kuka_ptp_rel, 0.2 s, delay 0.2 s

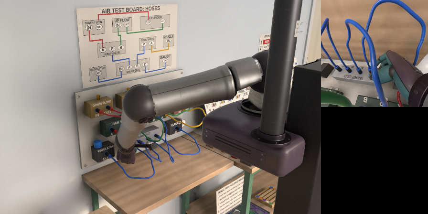R joints -59 102 -50 77 13 10 -83, 622 54 945, 74 -67 -9, 0 14 -99, 9, tips 15 29 125, 16 64 125, 7 43 74, -10 40 66, -21 39 60. Torso joints 965. Base. Camera -405 790 1604, 71 -61 -35, -66 -75 0

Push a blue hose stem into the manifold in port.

PTP_REL {A1 0.14, A2 -0.07, A3 0.03, A4 0.09, A5 -0.10, A6 -0.15, A7 -0.05}
GRIP(9.2)
